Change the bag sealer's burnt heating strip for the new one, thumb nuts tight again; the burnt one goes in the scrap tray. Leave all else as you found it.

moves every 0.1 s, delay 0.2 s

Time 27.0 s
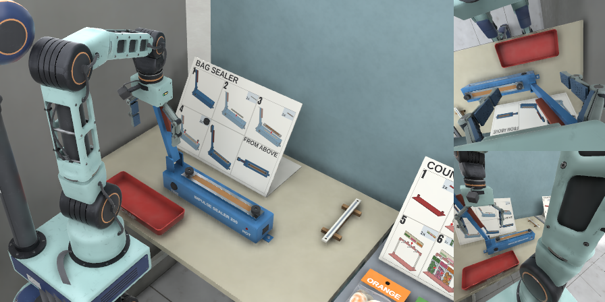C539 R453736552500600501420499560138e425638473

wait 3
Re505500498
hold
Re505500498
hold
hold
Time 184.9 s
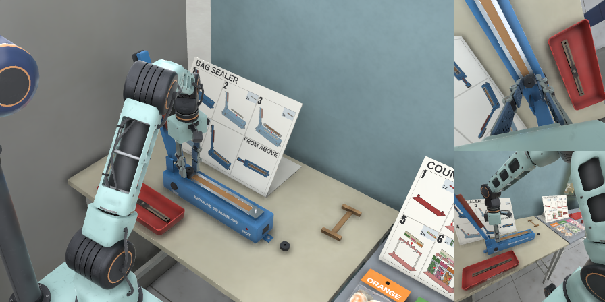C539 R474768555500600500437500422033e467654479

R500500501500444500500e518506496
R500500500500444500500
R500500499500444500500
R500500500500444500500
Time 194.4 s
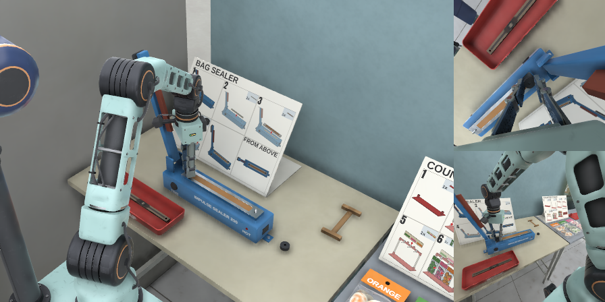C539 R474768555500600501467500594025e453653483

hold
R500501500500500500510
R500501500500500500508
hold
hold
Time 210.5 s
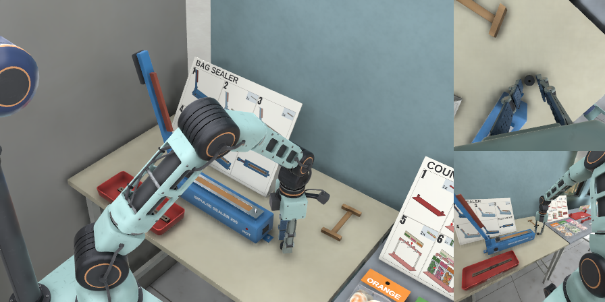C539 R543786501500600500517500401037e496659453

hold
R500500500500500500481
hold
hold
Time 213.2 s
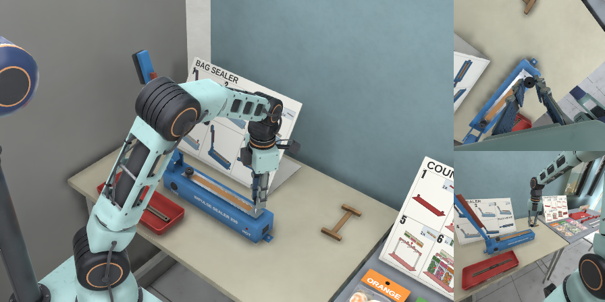C539 R522758515501600500530500405024e476647452

hold
hold
hold
hold
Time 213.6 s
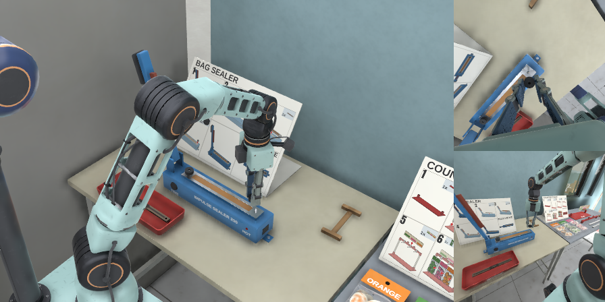C539 R521758516500600500531500405024e476647452

hold
R502506501
R505512501
R506515502501500500500
R505514502
R502512501
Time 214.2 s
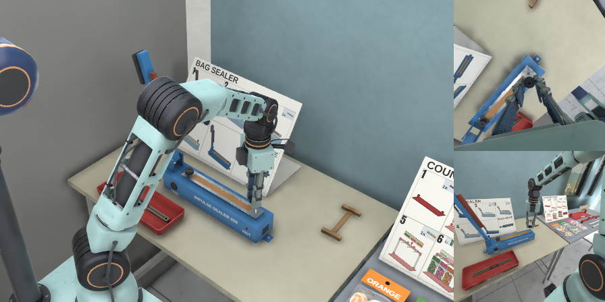C539 R522761517500600500531500405024e479649453

R500510501
R500507500
R500506499
R500506500
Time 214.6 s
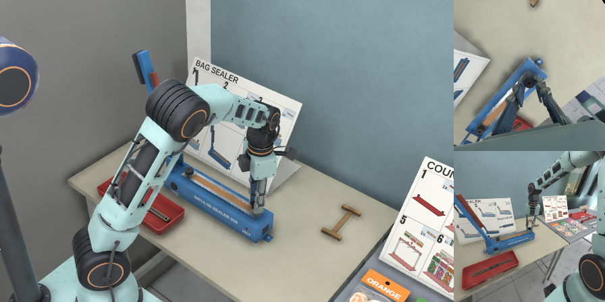C539 R523766517500600501531501405024e481650454

R500506500
hold
hold
R500501500500524500500
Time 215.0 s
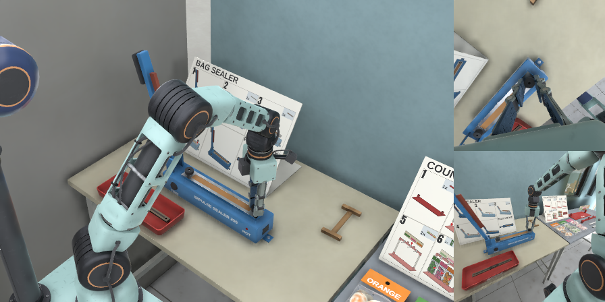C539 R523768517500600501531501405024e482650455

R499501500500549500500
R499501501499559500500
R499501501499559500500
R499501501500559500500
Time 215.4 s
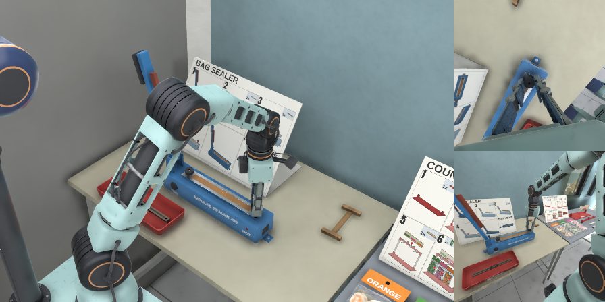C539 R523768517500600500475500403024e479650457

R499501501500559500500
R499501501500558500500
R499502501500558500500
R499502501500558500500
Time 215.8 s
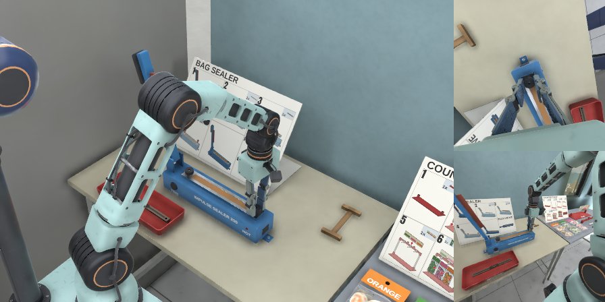C539 R523768517500600500414500448024e475649461

R499502501500558500500
R499502501500559501500
R499502501500559501500
R499502501500558500500
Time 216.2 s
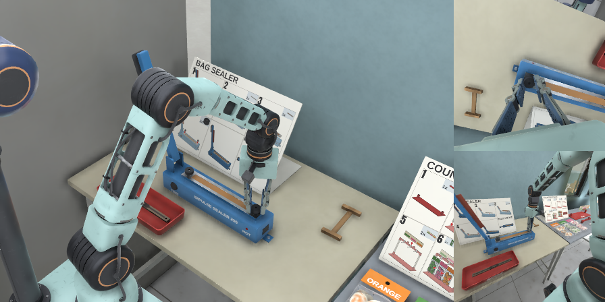C539 R523768517500600500405500533024e472649465

R499502501500559500500
R499502501500559500500
R499502501500558501500
R499502501500559501500
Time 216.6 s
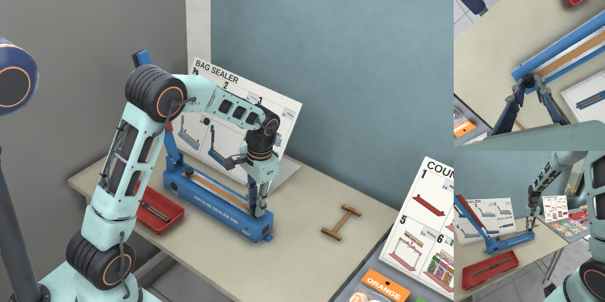C539 R523768517500600501465500594024e468649468

R499502501499559500500
R499502501499558500500
R499502501500559500500
R499502500500559500500
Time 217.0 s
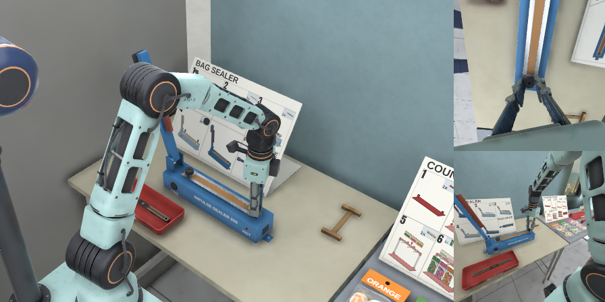C539 R523768517500600500558500581024e465650473

R498502500500558500500
R498502500500559500500
R498502501499555500500
R498502501499534501500
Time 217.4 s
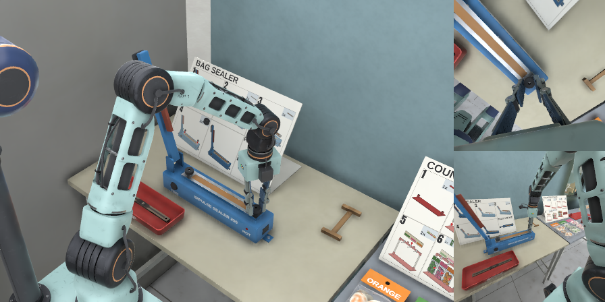C539 R523768517500600501600500507024e461651477

R498502500500513500500
R498502500500502500500
hold
R500500500500500500500
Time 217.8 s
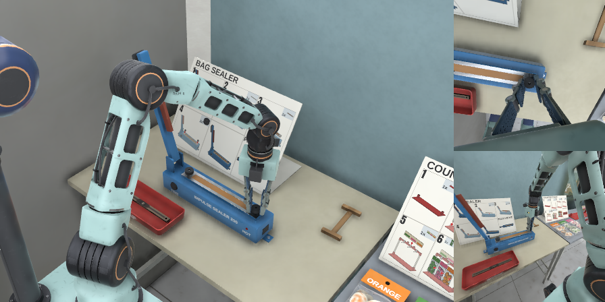C539 R523768517501600501597499476024e459651479

hold
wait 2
R500500500500500500510
hold
hold
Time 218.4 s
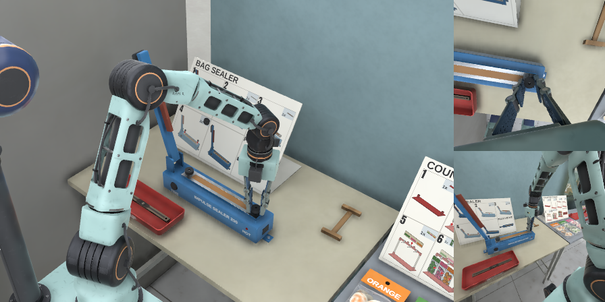C539 R523768517501600501597500475024e459651478

hold
R500500500500498500500
R499500500500479501500
R498500500500456501500
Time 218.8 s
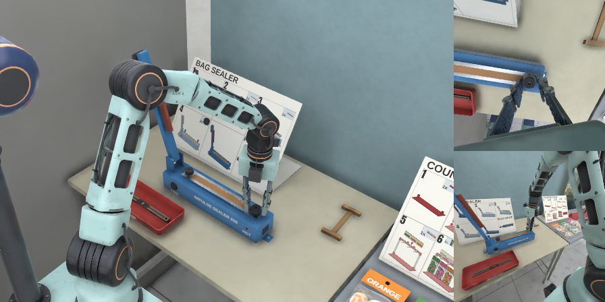C539 R523768517500600501598500480034e459651478

R499500501500445500500
R500500501500442499500
R500500500500442500500
R500500499500442500500
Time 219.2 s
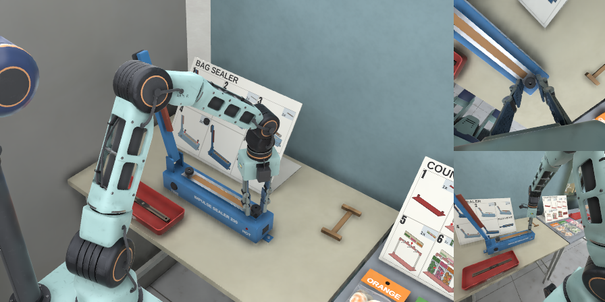C539 R523768517500600500587500549034e463650475

R500500500501441500500
R500499500501442501500
R500499500500441500500
R500500500500442500500
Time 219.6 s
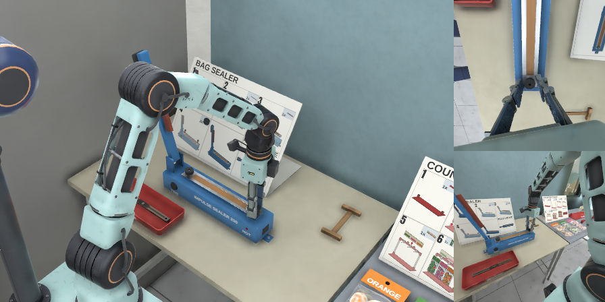C539 R523768517500600500518500598034e467649470

R500500500500442500500
R501500500500442500500
R500500500500441500500
R500500500500441500500
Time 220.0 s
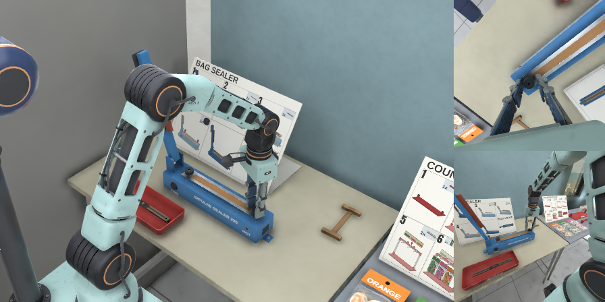C539 R523768517500600500428500570034e470649467

R500500500500441501500
R500500500500441501500
R500500500501441500500
R500500500501441500500
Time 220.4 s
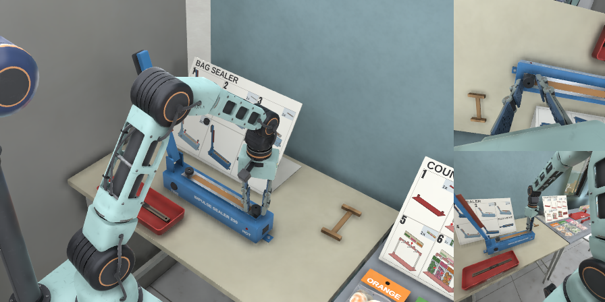C539 R523768517500600500401500489034e474649463

R500500500500441500500
R501500500500441500500
R501500500500441500500
R500500500500441500500
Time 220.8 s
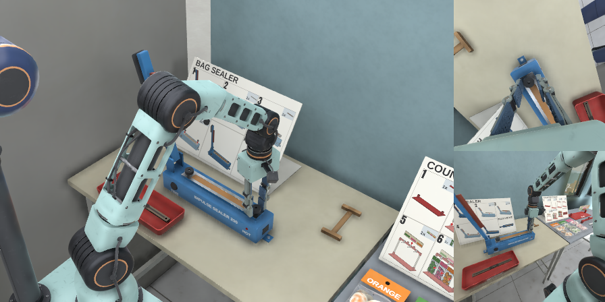C539 R523768517500600500436500423034e477649459

R500500500500442500500
R500500500501443500500
R500500500501462500500
R500500500500485500484
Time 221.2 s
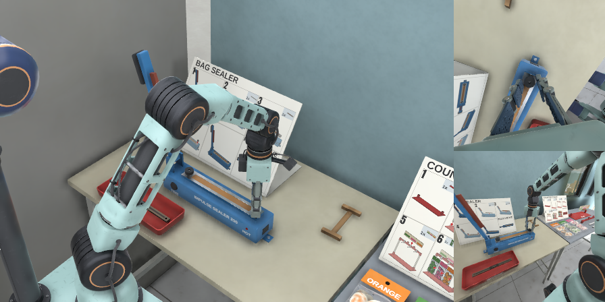C539 R523768517500600500518500402034e481650455

R500500500
R500500500500500500500
hold
hold
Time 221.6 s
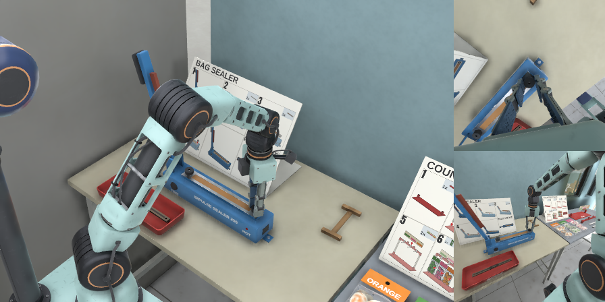C539 R523768517500600500532500405026e482650455

hold
R500500501500500500490
hold
hold
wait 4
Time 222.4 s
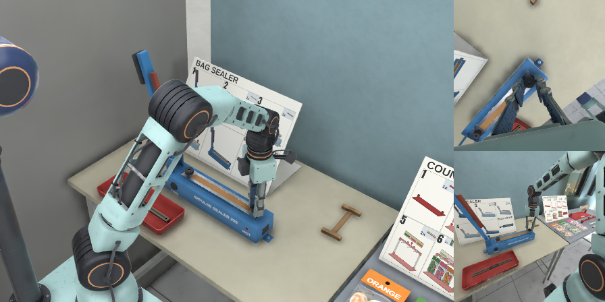C539 R523768517500600500532500405025e482650455

R499500501500525500500
R499500500500549500500
R499500501500557500500
R499500500500559500500
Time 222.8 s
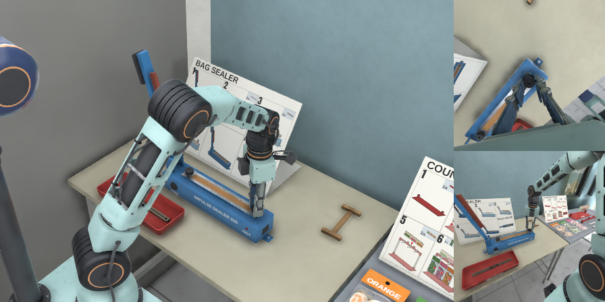C539 R523768517500600500507500400025e480650456

R499500500500558500500
R499500500500559500500
R499500500500560500500
R499500500500560500500
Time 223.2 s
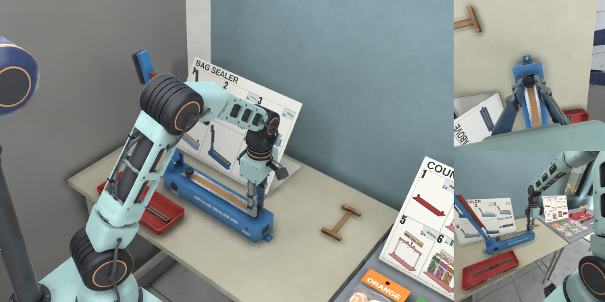C539 R523768517500600500429500430025e476649460

R499500500500558500500
R499500500500558500500
R499500500500559500500
R498500500500559501500
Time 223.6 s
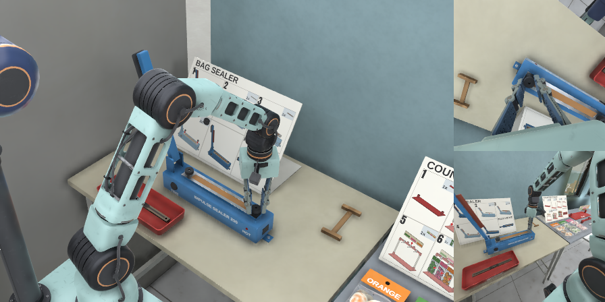C539 R523768517500600501402500522025e473649464

R498500500500558501500
R498500500499559500500
R498500501499558501500
R498500500500555501500
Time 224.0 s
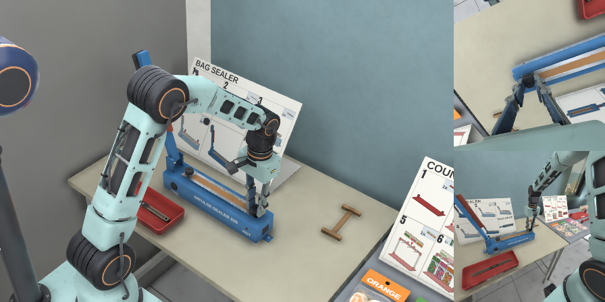C539 R523768517501600500455500589025e469649467

R498500501500543500500
R498500501500528500500
R498500501500521500500
R498500501500519501500
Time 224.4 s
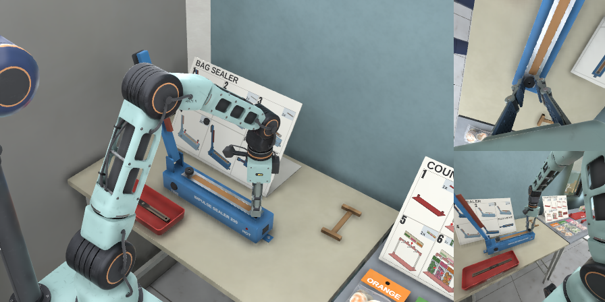C539 R523768517500600500514500599025e467649470

R498500501500519501500
R498501501500521500500
R498501501500535500500
R498501501500550501500
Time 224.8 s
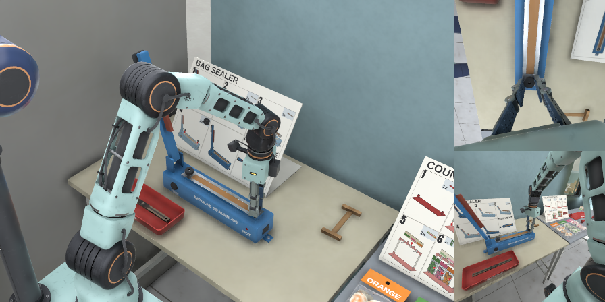C539 R523768517501600500546499589025e465650472

R498501501500557501500
R498501501500558500500
R498501501499558500500
R498501501499555501500
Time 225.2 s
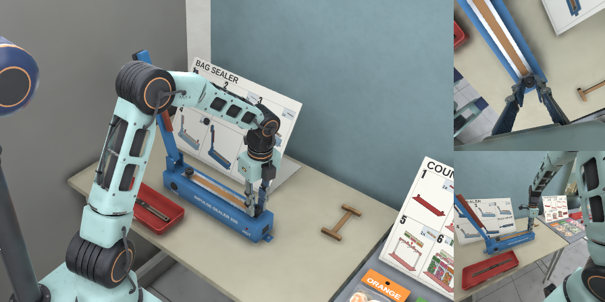C539 R523768517500600501592499539025e462650475

R498501501500534501500
hold
hold
hold
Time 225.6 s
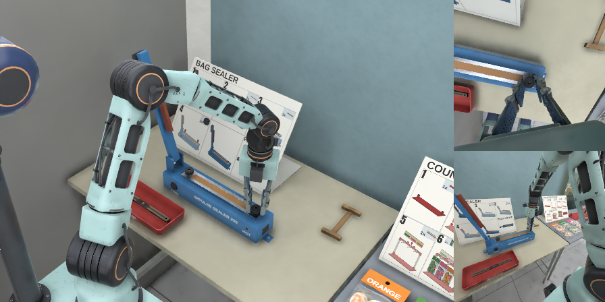C539 R523768517500600500597500476025e459652479

R500500500500500500500
hold
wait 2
R500500500500500500510
R500500500500500500508
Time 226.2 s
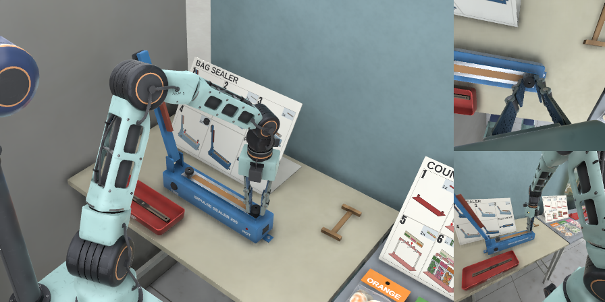C539 R523768517500600500597500476025e459652479

hold
hold
R500500500500490500500
R499500500500468500500
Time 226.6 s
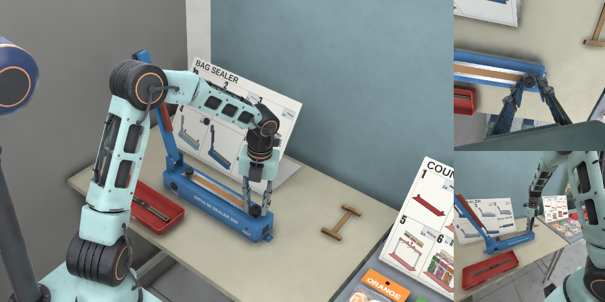C539 R523768517500600500597500477033e459652479

R499501500500449500500
R499501500500442501500
R500500500500441501500
R500499500501442500500
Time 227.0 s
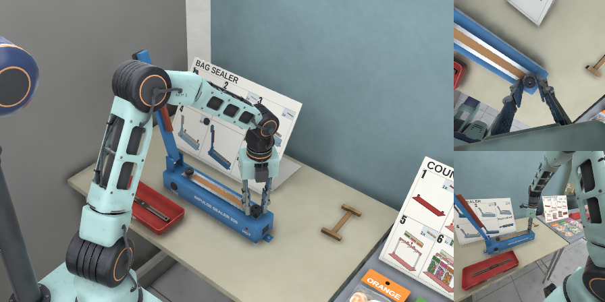C539 R523769517500600500592500539033e462651475

R500499500501442500500
R500500500500442500500
R501500501500441500500
R500500500501442500500
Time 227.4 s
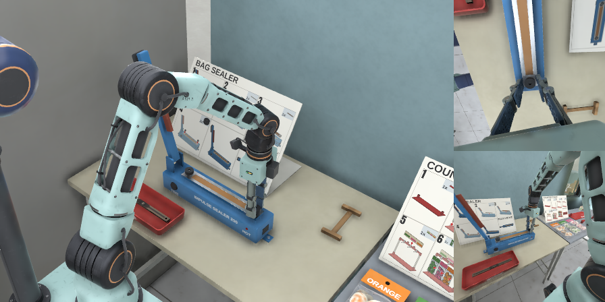C539 R523768517500600500518500598033e466649471

R500500500501442500500
R500500500500441500500
R500500500500442500500
R500500500500442500500
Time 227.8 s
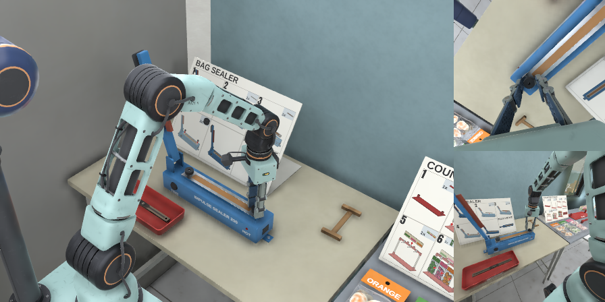C539 R523768517500600501444500583033e470649467

R500500499500443500500
R500500500500442500500
R500500500500441500500
R500500500500441500500
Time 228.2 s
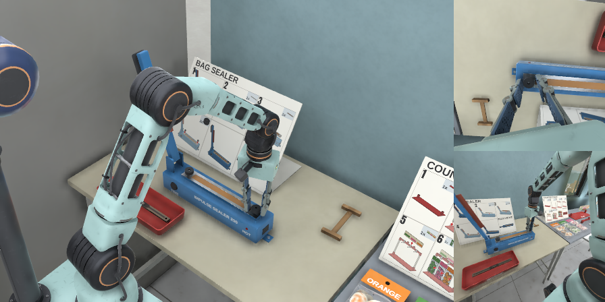C539 R523768517500600501401500511033e473649463

R500500500500441500500
R500500500500441500500
R501500500500442500500
R501499500500441500500
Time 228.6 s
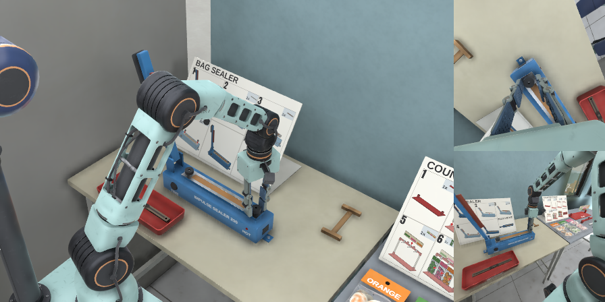C539 R523768517500600500437500423033e477649460

R500499500500442500500
R500500500500442500500
R500501500500452500500
R500500500500473500500
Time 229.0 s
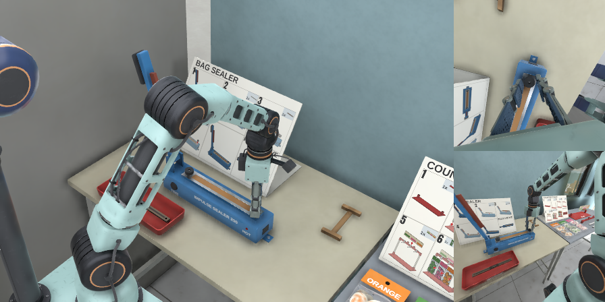C539 R523768517500600500508500400033e481650456

R500500500500492500485
hold
R500500500
hold
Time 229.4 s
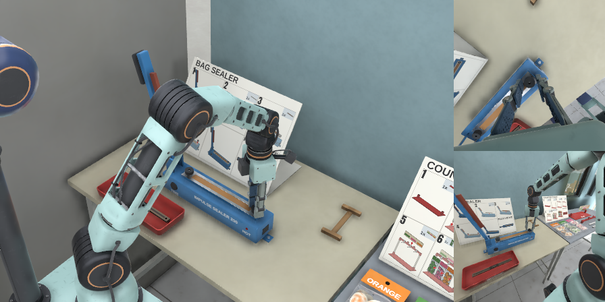C539 R523768517500600500531500405027e482651455

hold
hold
R500500500500500500490
hold
